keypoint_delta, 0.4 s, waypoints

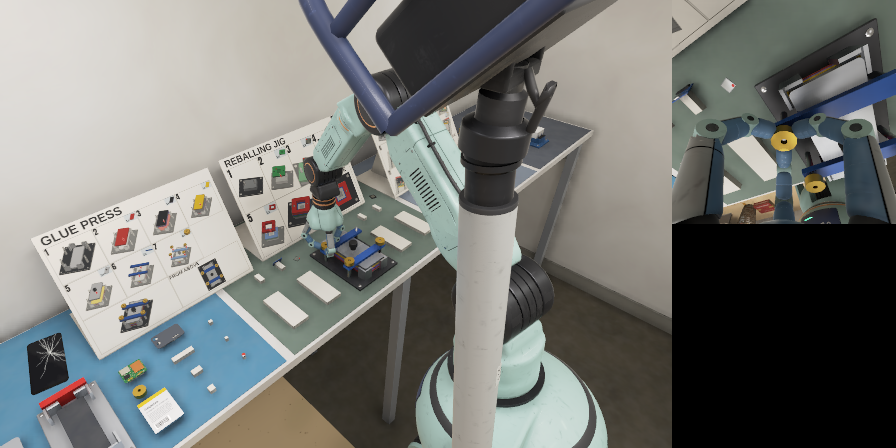R -38 789 950, 0 100 -1, 97 0 -24, 21, tips 0 -18 132, 16 9 132, -16 9 132. Base. Camera 839, -1 59 80, 100 1 0

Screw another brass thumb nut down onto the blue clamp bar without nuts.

R500499500506501523494501477t500497500i503502500m497501500 B500500500
